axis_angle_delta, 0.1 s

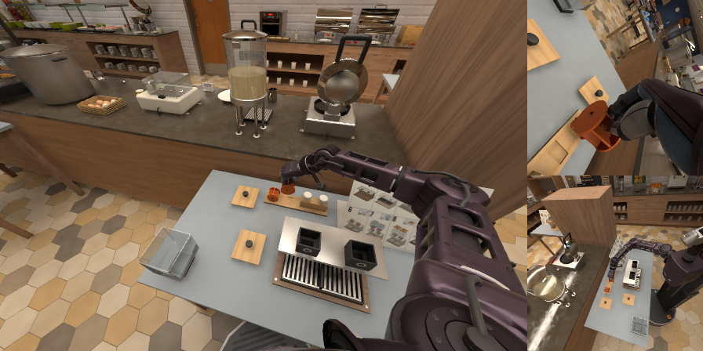R 543 -225 213, 28 -10 -96, 40 92 2, 0, tips 12 33 104, 20 44 105, 5 45 105, -9 35 47, -18 36 43. Base. Head -14 46. Camera 129 -23 713, 68 -17 -72, -25 -97 0

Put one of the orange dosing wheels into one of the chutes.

position: -2.0 1.9 4.4; rotation: 0.16 -0.10 0.98 7.4; thumb: 0.2 1.4 -0.5; index: -0.1 -0.8 -0.3; middle: 0.0 -0.6 -0.3; ring: 0.0 0.0 0.0; little: 0.0 0.0 0.0
base: 0.0 0.0 0.0
head: 0.1 0.0
